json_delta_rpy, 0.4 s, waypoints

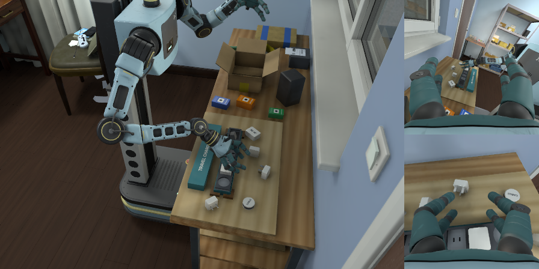R 468 -311 106, 79 -5 -61, -9 -99 -4, 57, tips 19 -37 131, 19 36 131, -19 37 131, -19 -36 131. L 408 251 457, 12 -99 -7, -94 -13 33, 112, tips 19 66 131, 19 -66 131, -19 -66 131, -19 66 131. Base. Camera 500 -1156 1045, -16 71 -69, 98 22 0

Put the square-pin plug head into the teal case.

{"right": {"position": {"x": 65.9, "y": 8.6, "z": -4.8}, "rotation": {"roll": 3.0, "pitch": 28.3, "yaw": -4.8}, "thumb": {"thumb_x": 0.0, "thumb_y": -0.2, "thumb_z": 0.0}, "index": {"index_x": 0.0, "index_y": 0.3, "index_z": 0.0}, "middle": {"middle_x": 0.0, "middle_y": -0.3, "middle_z": 0.4}, "ring": {"ring_x": 0.0, "ring_y": -0.5, "ring_z": 0.5}}, "left": {"position": {"x": -0.2, "y": 0.1, "z": 0.0}, "rotation": {"roll": 0.1, "pitch": -0.1, "yaw": 0.0}}, "base": {"forward": -0.1, "left": -0.1, "turn_left": 0.0}}
